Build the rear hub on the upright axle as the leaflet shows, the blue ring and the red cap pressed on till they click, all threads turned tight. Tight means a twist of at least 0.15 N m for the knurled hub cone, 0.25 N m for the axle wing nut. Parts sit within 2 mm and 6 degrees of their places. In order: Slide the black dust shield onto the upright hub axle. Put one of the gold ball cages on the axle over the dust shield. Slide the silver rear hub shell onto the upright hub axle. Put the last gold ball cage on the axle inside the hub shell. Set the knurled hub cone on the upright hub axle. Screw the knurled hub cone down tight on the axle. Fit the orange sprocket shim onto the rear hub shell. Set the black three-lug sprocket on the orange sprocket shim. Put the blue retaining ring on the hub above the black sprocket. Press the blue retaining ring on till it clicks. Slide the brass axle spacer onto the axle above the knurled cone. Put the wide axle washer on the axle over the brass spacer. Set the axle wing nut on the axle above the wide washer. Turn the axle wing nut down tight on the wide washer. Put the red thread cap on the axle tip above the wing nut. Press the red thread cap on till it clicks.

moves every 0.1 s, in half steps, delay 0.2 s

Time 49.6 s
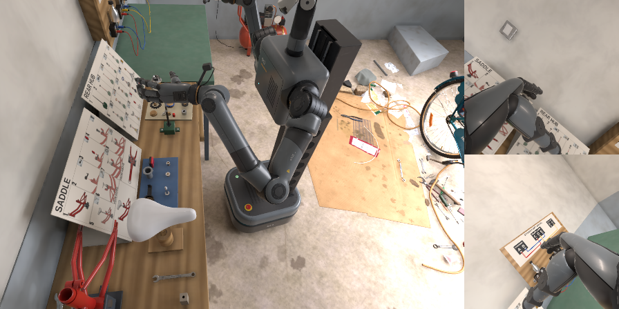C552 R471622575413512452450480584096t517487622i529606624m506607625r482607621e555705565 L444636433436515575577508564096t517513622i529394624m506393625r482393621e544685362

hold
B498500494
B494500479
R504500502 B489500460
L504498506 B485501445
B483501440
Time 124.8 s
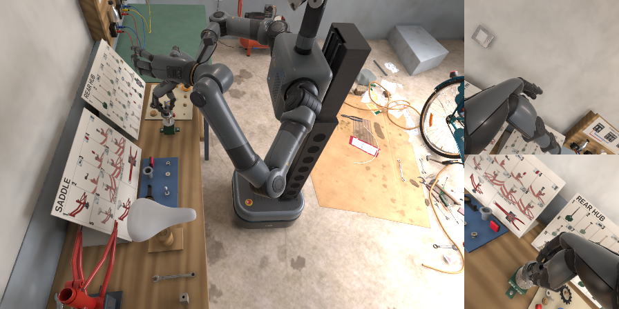C552 R439698467505600494404503471021t517527624i525564625m506565625r486564621e494649563 L450606426455515588589509545096t517513622i529394623m506393625r482393621e538670360

Rt502520494i499491497m500496498
Rt503532488i499485494m500493496
Rt504534486i499483493m500491496
Ri499482493m500490496
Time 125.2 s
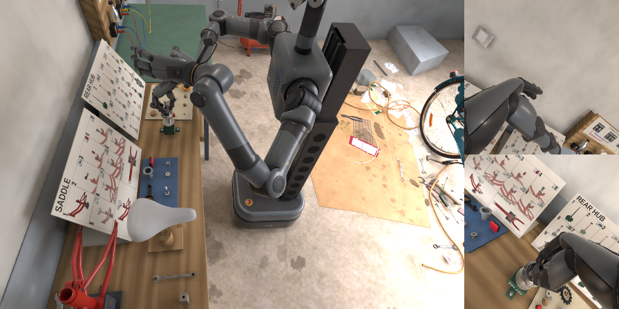C552 R439699467505600494404503471018t517529623i525562624m506563625r486559621e494649563 L450606426455515588589509545096t517513622i529394623m506393625r482393621e538670360

Rm500489496r500499500
R498498502t505532487
hold
hold
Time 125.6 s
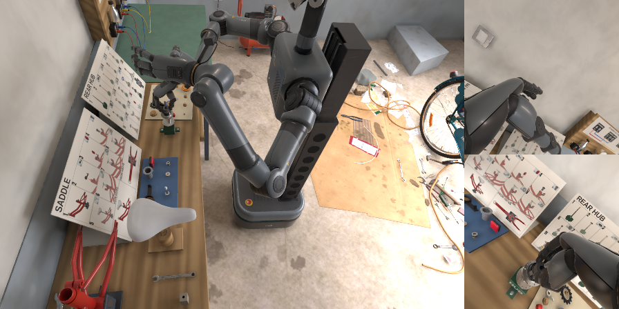C552 R439699467505600494404503471016t516530623i525562624m506564625r486558621e494649563 L450606426455515588589509545096t517513622i529394623m506393625r482393621e538670360

R498498502500512500500
R498498502500524500500
R498498502500528500500
R498498502500528500500
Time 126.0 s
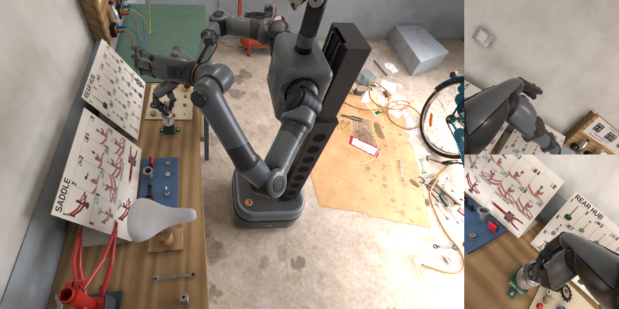C552 R440699467504600494402503479016t515530623i525562624m506564625r486558621e494650562 L450606426454515588589509545096t517513622i529394623m506393625r482393621e538670360

R498498504500528502500
R498498504500530502500t509532487m500487495
R498498504502530500500
R498498504502528500500
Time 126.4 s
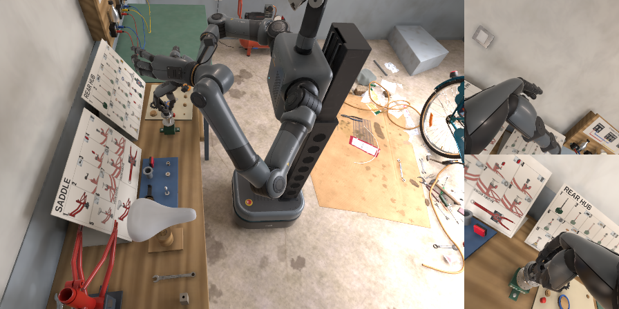C552 R439699467502600493400502499016t512530623i525561624m506565625r486558621e492651558 L450606425454515588589509545096t517513622i529394623m506393625r482393621e538670360

R500498504500524500500
R500498506500518500500t512532486m500487494
R500498506500514500500
R500498506500514500500
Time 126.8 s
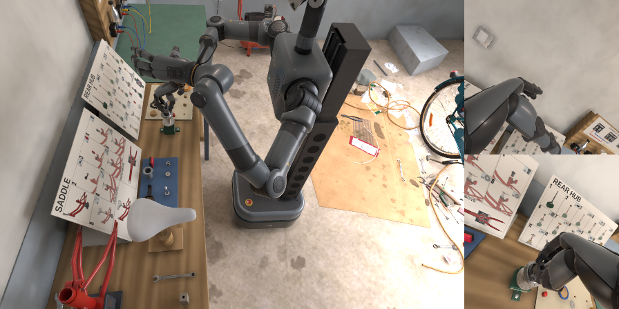C552 R439699467501600493401503515016t512530623i525561624m506565625r486558621e491652555 L450606425454515588589509545096t517513622i529394623m506393625r482393621e538670360

R500498504500514500500
R500498504500514500500
R500496504500514500500e497494492
R500496504500514500500
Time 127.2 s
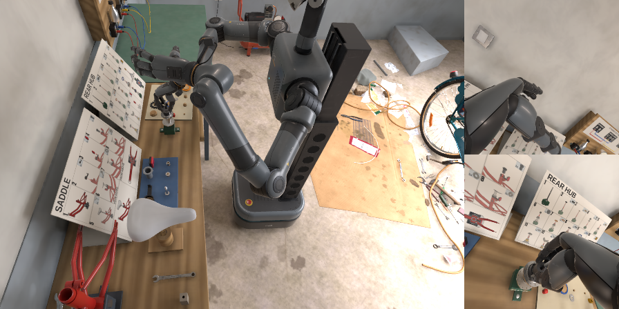C552 R439699467501600492403503524016t514530623i525561624m506564625r486558621e491652553 L450606425454515588589509545096t517513622i529394623m506393625r482393621e538670360

R500498504500514500500
R500496504502514500500t511532487
R500496504502514500500
R500496504500516500500
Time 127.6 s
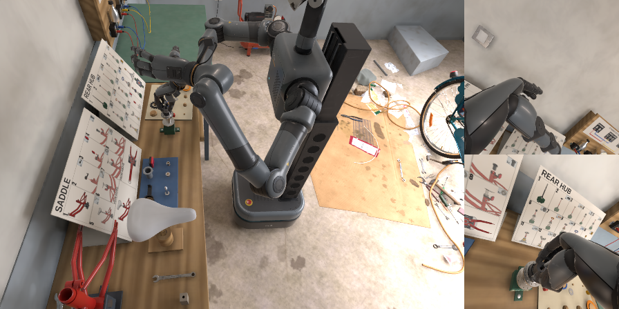C552 R439699467500600493405503532016t514530623i525561624m506564625r486558621e490652550 L450606426455515588589509545096t517513622i529394623m506393625r482393621e538670360

R500496506500516500500
R502500502500494500500
hold
R502498504500496500500t503529487m500486494
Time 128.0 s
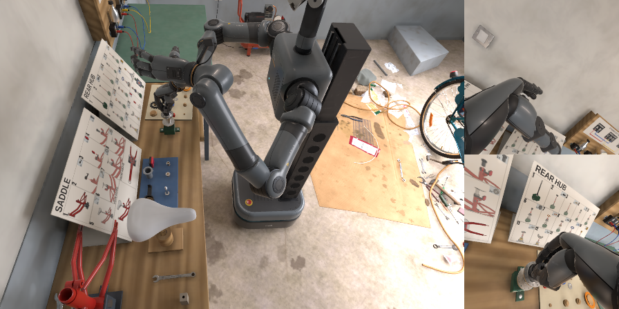C552 R439699466500600493407503536014t521532623i525560624m506565625r486558621e490652549 L450606425454515588589508545096t517513622i529394623m506393625r482393621e538670360

hold
hold
R502498504500508500500t501528487
R502498504500516500500
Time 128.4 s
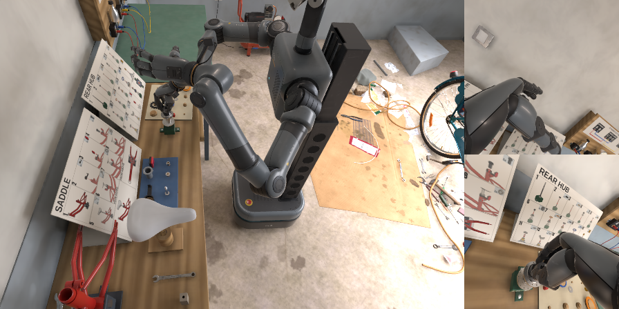C552 R439699466500600493406503534013t522533623i525561624m506564625r486558621e490652550 L450606425455515588589508545096t517513622i529394623m506393625r482393621e538670360

R502498504500520500500t500528488
R502498504500518500500
R502498504500512500500
hold
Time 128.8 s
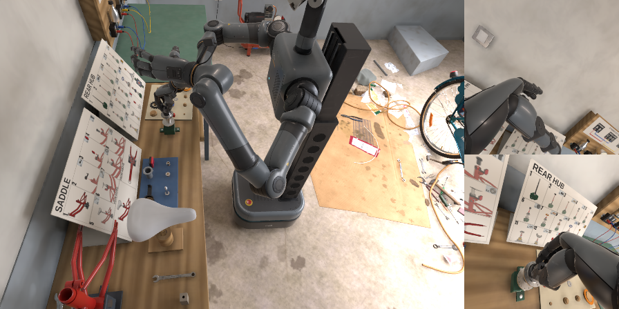C552 R439699466499600493411503545014t521533623i525561624m506565625r486558621e489653547 L450606425455515588589508545096t517513622i529394623m506393625r482393621e538670360

hold
Rt500528488
R502498502500500500500
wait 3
Rt499519493i499490496m500490496
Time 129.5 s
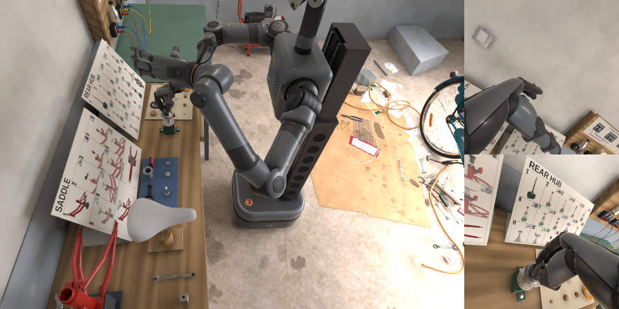C552 R439699466499600493412503547015t520532623i525561624m506565625r486558621e489653546 L450606426455515588589509545096t517513622i529394623m506393625r482393621e538670360

Rt500505499i500498499m500498499
Rt500499500i500501500m500501500r500501500
Rt500499500i500501500m500501500r500502500
R502500502t500499500i500501500m500502500r500503500
Rt500498500i500502500m500502500r500503500
Rt499493500i501507500m500506500r499509500
Rt497491500i501509500m500505500r499509500
Rt497494500i501506500m500502500r499509500
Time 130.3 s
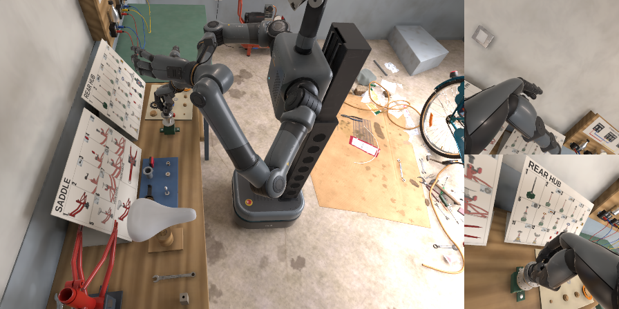C552 R439699467499600493412503547021t520529623i525564624m506568625r486561621e489653546 L450606426455515588589509545096t517513622i529394623m506393625r482393621e538670360

Rt498498500
R500500500500496500500
R502500502500484500500
R502500502500472500500
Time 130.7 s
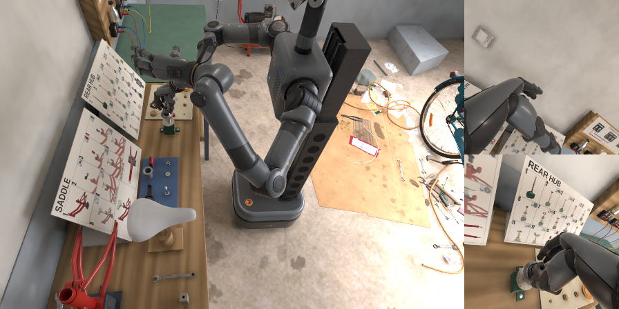C552 R439699467499600493411503546033t517522623i526571624m506572625r485571621e489653547 L450606426455515588589509545096t517513622i529394623m506393625r482393621e538670360

R502498502500466500500
R502500502500464500500
R500500500500466498500
R500500500500466498500
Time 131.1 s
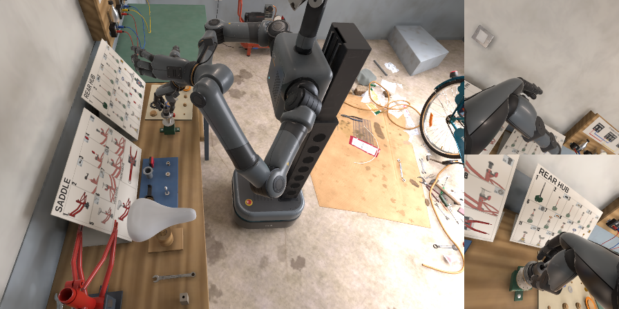C552 R439699467500600493404502527033t517522624i526571624m506571625r485571621e491653552 L450606426455515588589509545096t517513622i529394623m506393625r482393621e538670360

R502500500500466500500
R502500502500466500500e510490529
R500500500498466500500
R500500500498466500500
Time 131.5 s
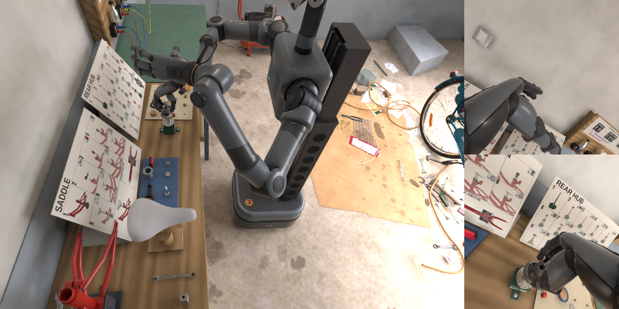C552 R440699467502600494400502502033t517522624i526571624m506571625r485571621e492652558 L450606426455515588589509545096t517513622i529394623m506393625r482393621e538670360

R500500500500466500500
R502500500500470498500
R502500500500482498500
hold
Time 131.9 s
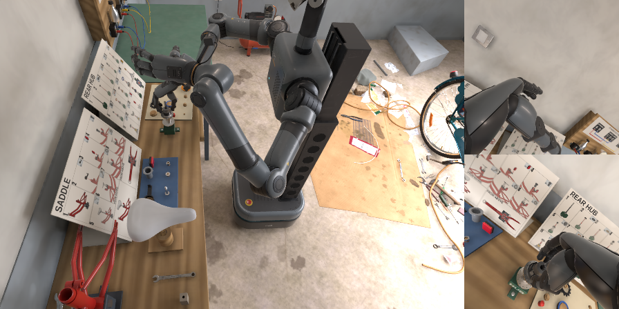C552 R440699467504600494403502476033t517522624i526571624m506571625r485571621e494651562 L450606426455515588589509545096t517513622i529394623m506393625r482393621e538670360

hold
Rt499502500m500498500r500498500
Rt499506500i500496500m500494500r500495500
Rr500495500
Rt500505500i500496500m500494499r500495500
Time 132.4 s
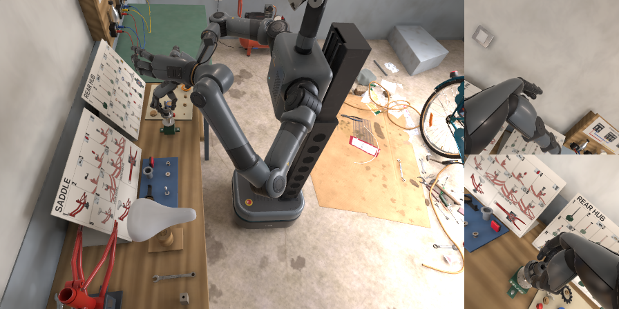C552 R440699467505600495404503471031t517523624i526571624m506570625r485570621e494651563 L450606426455515588589509545096t517513622i529394623m506393625r482393621e538670360

Rt500504500i500496500m500499499r500495500
Rt500503500i500496500r500495500
Rt500501500i500496500r500494500
Ri500501500r500497500
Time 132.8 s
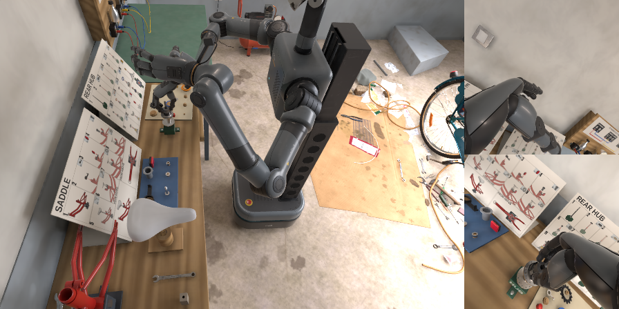C552 R440699467505600495404503472022t517529624i525566624m506568625r486564621e494651563 L450606426455515588589509545096t517513622i529394623m506393625r482393621e538670360

Rt501514496i499493498m500495498r500500499
Rt503525491i499487496m500492497r500501500
Ri499487496m500491497
Rt503522492
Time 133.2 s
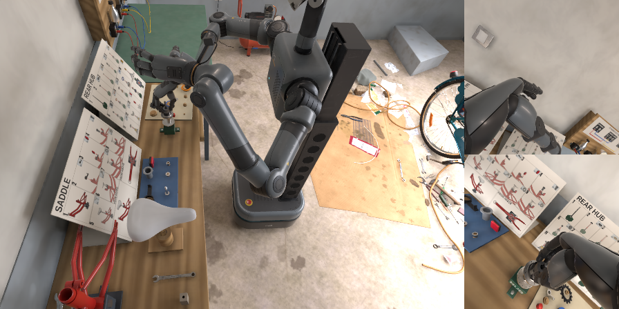C552 R440699467505600495404503472018t517531623i525564624m506568625r486561621e494651563 L450606426455515588589509545096t517513622i529394623m506393625r482393621e538670360

Rm500490497
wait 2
R500500502500512500500
R498500502500524500500
R498500500500528500500
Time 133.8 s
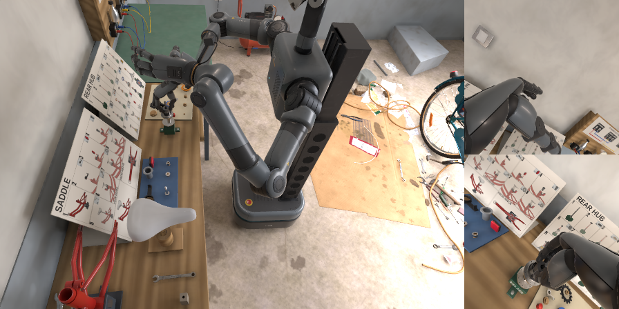C552 R440699467504600494404502473018t516532623i525564624m506568625r486561621e494651562 L450606426455515588589509545096t517513622i529394623m506393625r482393621e538670360

R498498500500528500500t504523491i499487495
R498498502500528500500t506526490i499486495m500490497e491496481
R498498502500528500500t507530487i499484494m500489496
R498498502500530500500t508531486m500488496
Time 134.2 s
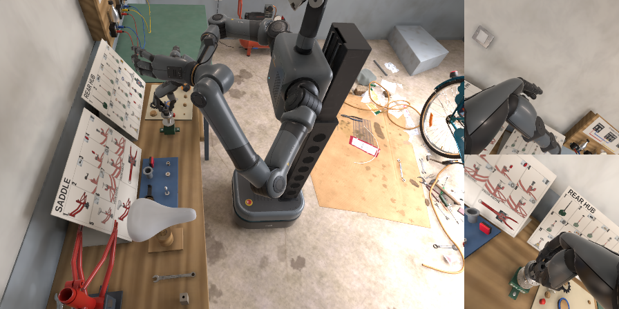C552 R440699466503600494400502492017t514532623i525563624m506567625r486561621e493652559 L450606426454515588589509545096t517513622i529394623m506393625r482393621e538670360

R498498504500530500500t509532486i499484494m500487496r500498500
R498498506500532500500m500486495
R498498506500534500500
R498498506500538500500
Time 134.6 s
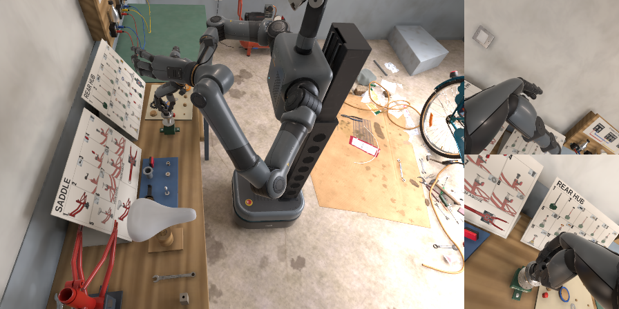C552 R440699466502600493401502513014t516533622i525561623m506568625r486560621e491652554 L450606425454515588589509545096t517513622i529394623m506393625r482393621e538670359

R497498508500538500500
R499498510502528500500
R501498512502520500500t502527488i499490496m500483494e497494490 L502498506
R503500514500516500500t500524489m500482493r500499500
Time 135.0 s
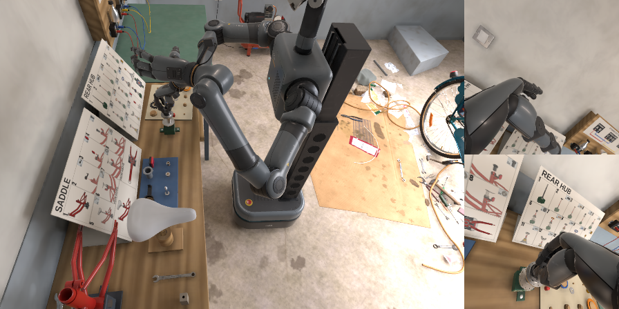C552 R439699465500600492407503537009t519537622i524556622m506568625r486559621e489654547 L450606425454515588589508545096t517513622i529394623m506393625r482393621e538670359

R505498514500514500500t496518491i499490496
R505498514500514498500t496520491i499490496m500481493
R505498514502516498500t499523488m500485495r500499500
R505500514502524500500 L505496508
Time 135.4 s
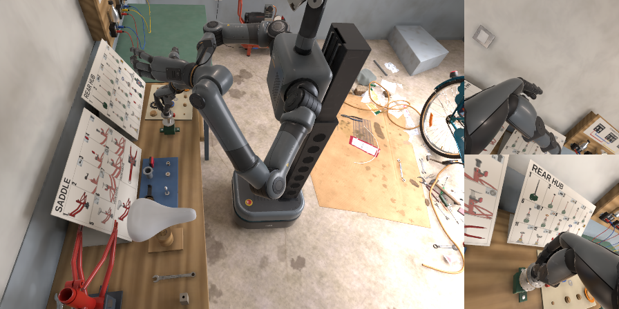C552 R439699465498600492411502546003t522542621i524553621m506568625r486558621e489653545 L450606425454515588589508545096t517513622i529394623m506393625r482393621e538670360

R505500514500532500500
R505500516500528498500e497500484
R507500515502520498500e497492488 L504498506
R507500515502516498500e497490490
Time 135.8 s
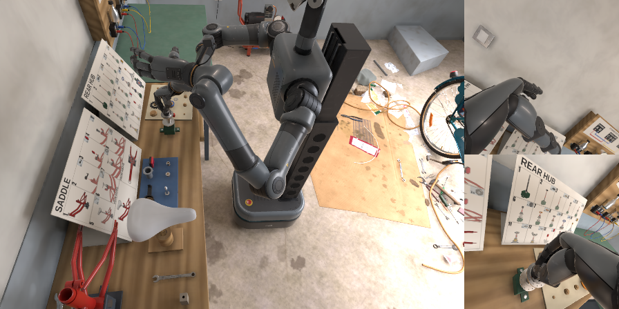C552 R438699465497600492421502561003t521541621i524553622m506569626r487557621e488654540 L450606425454515588589508545096t517513622i529394623m506393625r482393621e538670360

R507500515500514498500t500525487i499490496m500483494r500499500e498492496 L506496506
R507500515500514498500e498492496
R507500515500516498500e498492494
R509500515502524498500e497486486
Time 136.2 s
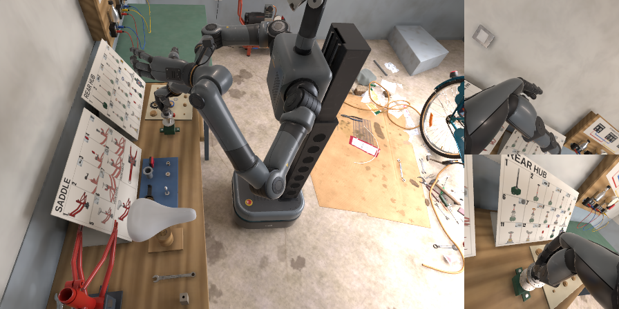C552 R438699465497600493427503569003t522541621i524553622m506569626r487557621e487652538 L450606425455515588589508545096t517513622i529394623m506393625r482393621e538670360

R509500515502532500500t500526487m500483494e496476480
R507500515500538500500e496476476
R509500513500538498500r500499500e498480474
R513500511500538498500i499488494m500484494e498480472
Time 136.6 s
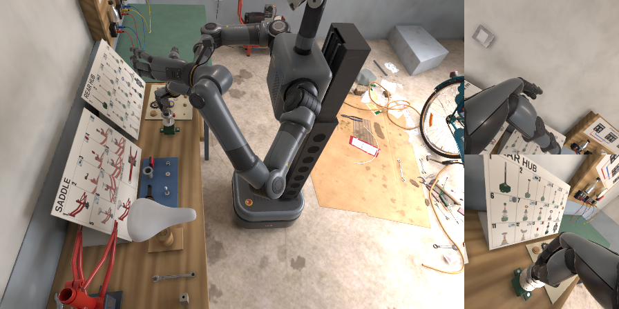C552 R437699465495600494442502581000t522545620i524553622m506567626r487556621e487648533 L449606425455515588589508545096t517513622i529394623m506393625r482393621e538670360

R513500509502538498500e500478472
R513500507502536498500i499489495r500499500e498476468
R516500503500536498500e498478468 L510496503
R516498501500536498500i499486494r500499500e502480470
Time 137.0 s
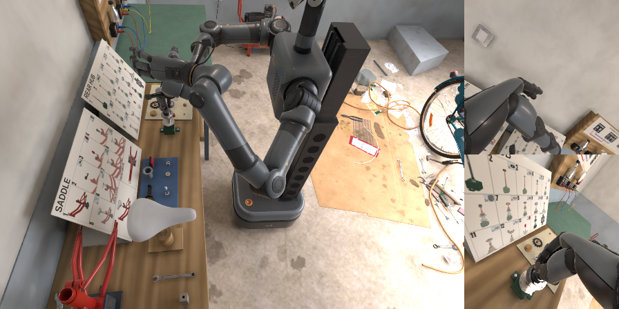C552 R437699467493600495466502594000t523547619i524555623m506564625r487556621e486643527 L449606426455515588589508545096t517513622i529394623m506393625r482393621e538670360

R516498501500536496500t499521489e504480470 L508494501
R516498499500528498500m500486495e504488478
R516498497500516498500i499484493r500499500e501492482
R516500495500512498500e503492488
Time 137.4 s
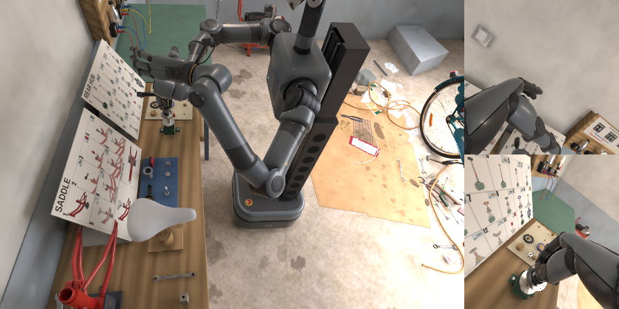C552 R437699467492600497492502600000t523547620i524556624m506563625r487555621e487639521 L449606426455515588589508545096t517513622i529394623m506393625r482393621e538670360

R516500495498512498500t499522488m500486494e501496488
R516500495498512498500i499483492e501492488
R516500495500510498500
hold
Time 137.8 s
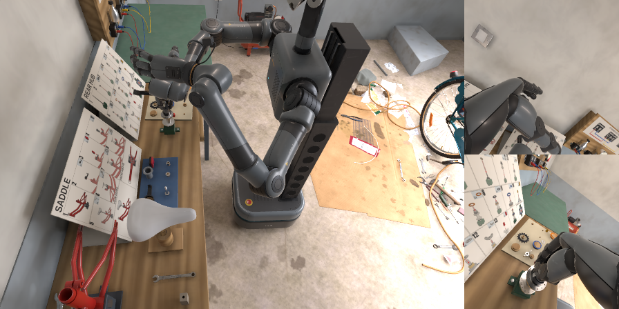C552 R437699468492600498502502600000t523547620i524557624m506563626r487554621e487637519 L449606426455516588589508545096t517513622i529394623m506393625r482393621e538670360

R517500493498502496500
hold
hold
R506496498500500500500
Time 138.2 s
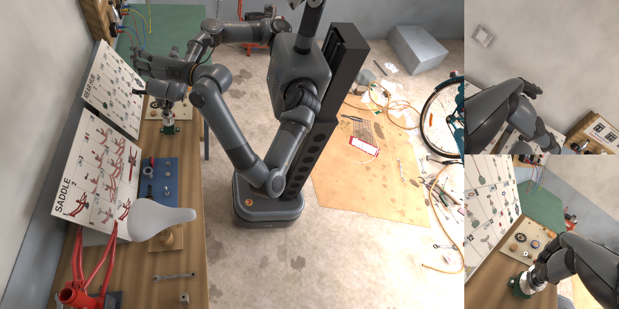C552 R437699468492600498507502600000t522547620i524557624m506563626r487554621e487637518 L449606426455516588589508545096t517513622i529394623m506393625r482393621e538670360

hold
Rr500494498
hold
R502498498500500500500
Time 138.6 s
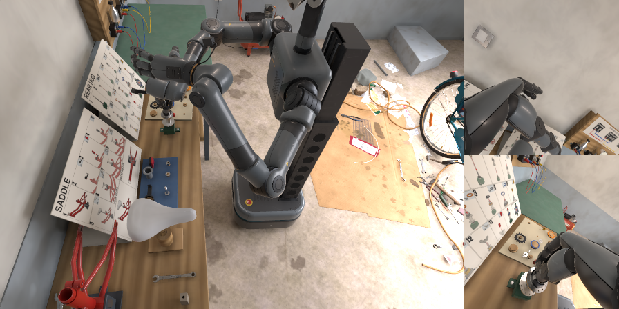C552 R436699468492600499507502600000t521549619i524558624m506561625r487554621e487637518 L450606426455515588589508545096t517513622i529394623m506393625r482393621e538670360

Rm500488495r500497499
R504498496r500498499
Rt500519488i499482492
R500500500500500500500
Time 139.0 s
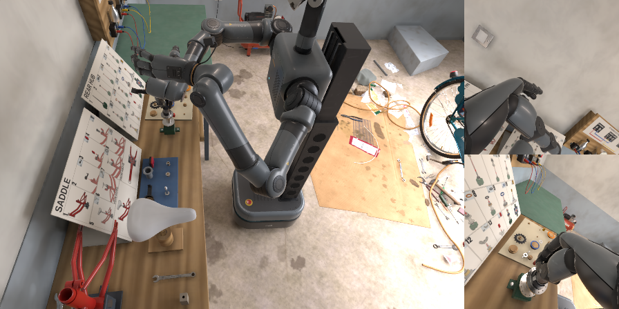C552 R436699469491600499508501600000t521549619i524558624m506559625r487552621e487638518 L450606426455515588589509545096t517513622i529394623m506393625r482393621e538670360

Rt500518488i499483493r500497499
Rt501516489i499484493
R500498494t501514490r500499499
hold
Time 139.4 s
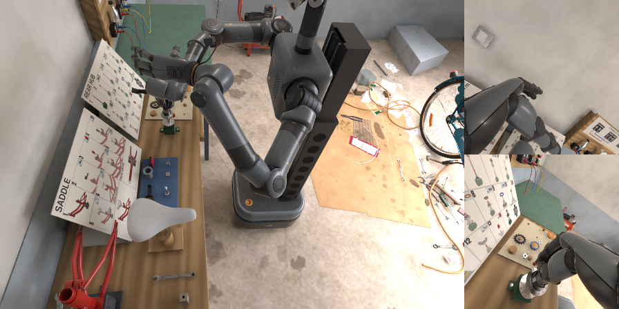C552 R436699470491600500508501600000t519551617i524558624m506556624r487550620e487638518 L451606426455515588589509545096t517513622i529394623m506393625r482393621e538670360

Rt501510492i499487495m500494497r500502500
Rt499495500i500498499m500502499r500505501
Rt498475504i501512502m500511500r499516502
Rt497468506i502518503r498520502
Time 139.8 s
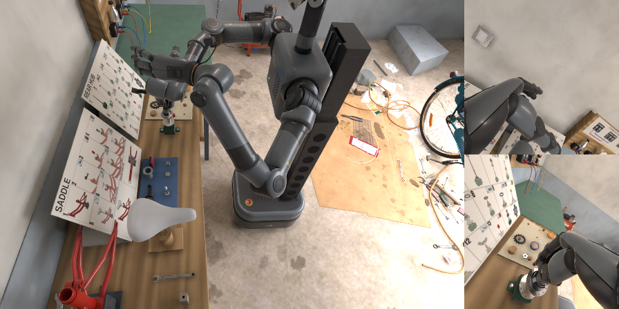C552 R436699470491600500508501600000t518551616i524557624m506556624r487551620e487638518 L450606426455515588589509545096t517513622i529394623m506393625r482393621e538670360

Rt498469506m500513501r499514500
Rt497477504i501507500m500507501r499507499
Rt499492502
Rt500501501i500499499
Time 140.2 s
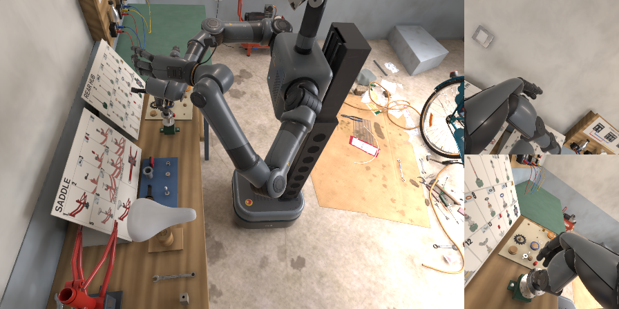C552 R436698469491600499508501600034t516521622i526574627m506569624r485570621e487638518 L450606425454515588589509545096t517513622i529394623m506393625r482393621e538670359

R506500496498492498500t501505500i500499499
R515500489498476496500t501505500i500499499e499478510
R515500489498464496500e501462516
R509498493498462498500i500499500e501460516
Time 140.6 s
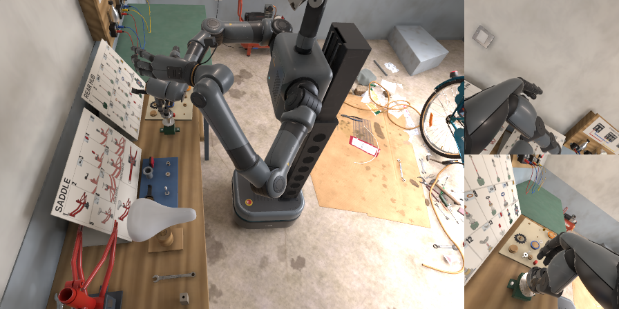C552 R437699468492600498503502600036t516519623i526573625m506571625r485571621e487636519 L450606425454515588589509545096t517513622i529394623m506393625r482393621e538670359

R504498498500464500500t500501500e503462518
R502500500500464500500
R500500502500464498500t500501501i500499500
R500500500500464498500t500501501
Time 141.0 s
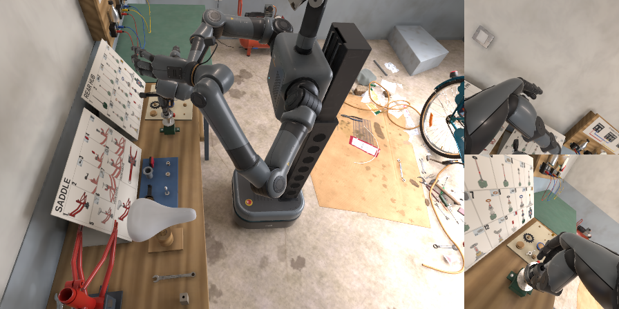C552 R439699467494600496475502597034t517521623i526572625m506571625r485571621e488628523 L450606426455515588589509545096t517513622i529394623m506393625r482393621e538670360

R502500500500464500500
R502500500500464500500
R502500500500464500500
R502500500498464500500
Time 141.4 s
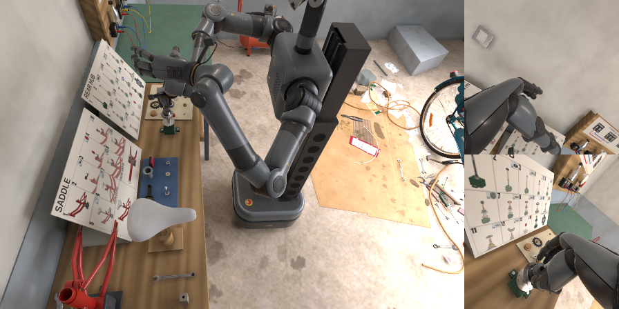C552 R439699467495600495450502587033t517522624i526571625m506571625r485571621e488626529 L450606426455515588589509545096t517513622i529394623m506393625r482393621e538670360

R500500500498464500500
R500500502500464498500
R502500502500464498500
R502500500500464500500
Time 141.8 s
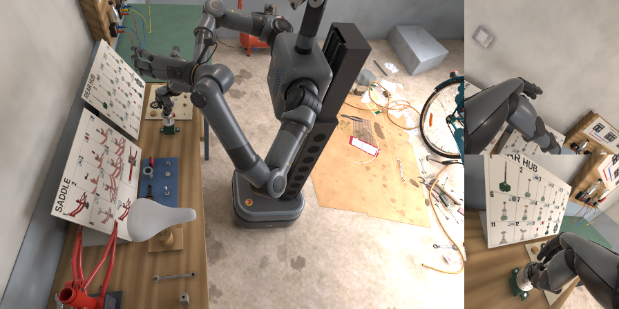C552 R439699466497600493428502570032t517522624i526571625m506571625r485571621e488625536 L450606426455515588589509545096t517513622i529394623m506393625r482393621e538670360

R502500500500464500500
R502500500500464500500
R500500500500464500500
R500502502498464500500
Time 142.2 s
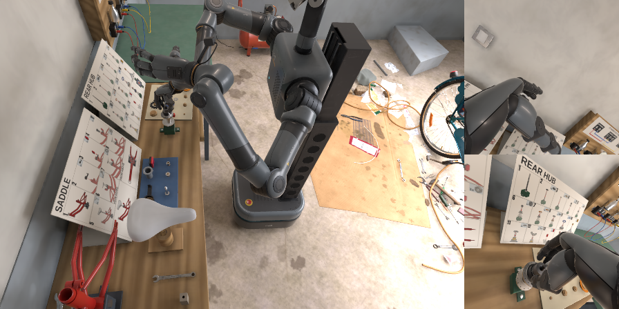C552 R439699466499600493412502548032t517522624i526571625m506571625r485571621e489624543 L450606426455515588589509545096t517513622i529394623m506393625r482393621e538670360

R502502502498464498500
R502500502500464498500
R500498500500464500500
R500500500500464500500
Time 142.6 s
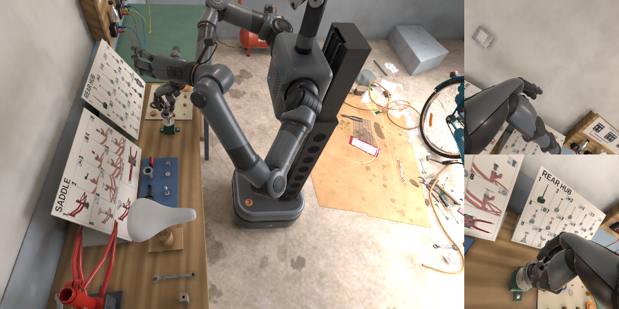C552 R440699467501600493403503522032t517522624i526571625m506571625r485571621e491625549 L450606426455515588589509545096t517513622i529394623m506393625r482393621e538670360

R502502502500464500500e510494525
R502500502498464500500
R500498500498464500500
R500500502500464498500
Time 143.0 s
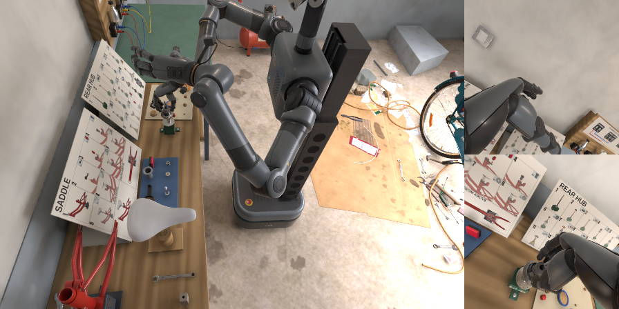C552 R440699467502600494400502495032t517522624i526571625m506571625r485571621e493624555 L450606426455515588589509545096t517513622i529394623m506393625r482393621e538670360

R500500502500470498500
R500500500
hold
hold
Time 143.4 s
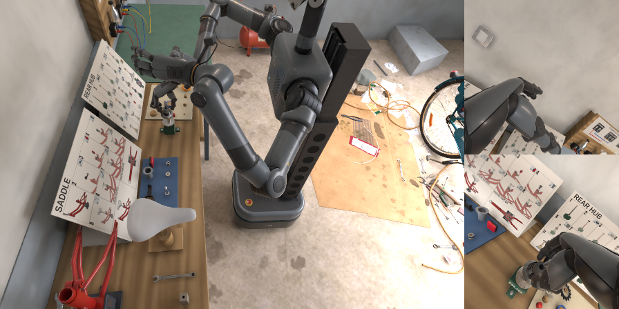C552 R440699467505600495404503472032t517522624i526571625m506571625r485571621e494624559 L450606426455515588589509545096t517513622i529394623m506393625r482393621e538670360

hold
Rt500506500i499494500m500495500r500496500
hold
Ri499493500m500495500r500496500
Rt500505500i499493500m500495500r500496500
